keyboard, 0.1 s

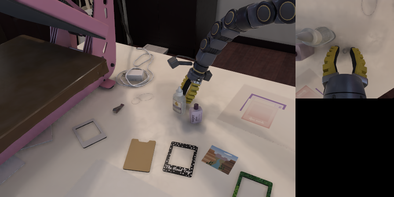R 86 511 640, -41 91 -8, -16 2 99, 30. Camera 536, -4 63 78, 100 7 0

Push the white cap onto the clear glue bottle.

> f3 w1 x2
